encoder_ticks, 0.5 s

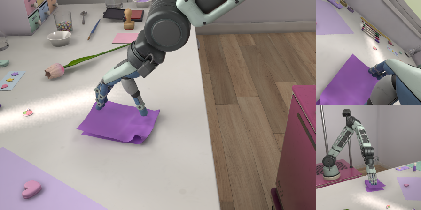R joints -69 34 -61 115 28 17 15, 849 119 785, 0 2 -100, 95 -30 -1, 81, tips 13 -10 103, 18 89 104, 4 89 105, -10 90 102, -24 88 86. Camera 732 734 1182, 6 -84 -54, -100 -4 -4
1258,2440,1355,3352,2370,2244,2216,81,13,-10,103,18,89,104,4,89,105,-10,90,102,-24,88,86

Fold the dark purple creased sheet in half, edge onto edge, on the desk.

1286,2451,1396,3366,2385,2206,2210,81,13,-10,104,18,89,104,4,90,105,-11,89,102,-23,87,86
